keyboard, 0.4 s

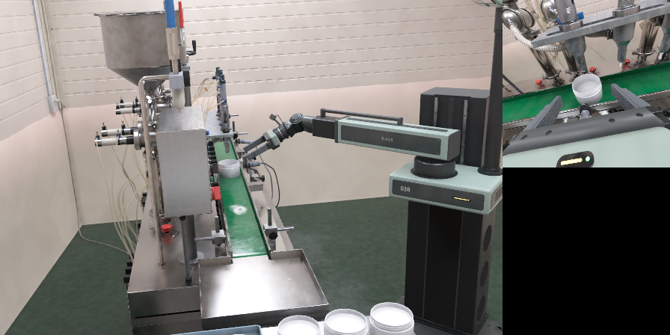R -47 629 2205, -89 45 -11, -12 0 99, 110. Camera 824, -2 30 95, 100 5 0

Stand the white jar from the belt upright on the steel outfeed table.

> a9 f5 s1 l1
